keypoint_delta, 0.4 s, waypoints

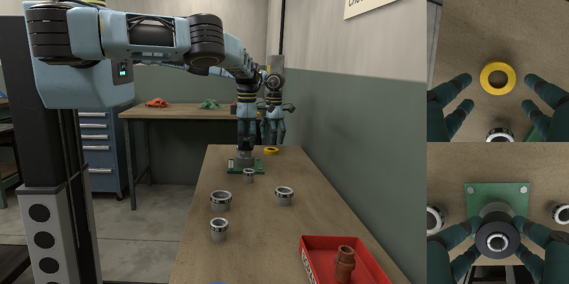R 109 256 906, 1 100 -1, -6 -1 -100, 33, tips 19 -25 130, 19 24 130, -19 24 131, -19 -25 131. L 230 290 1068, 0 100 0, 26 0 -96, 62, tips 19 39 131, 19 -39 131, -19 -39 131, -19 39 131. Base. Camera 351, 0 27 96, 100 0 0

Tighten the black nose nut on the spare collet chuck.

R499499500498499486503499513t500501500i500501500m500501500r500501500 L499514500502500496500500505t500500500i500500500m500500500r500500499 B500500500
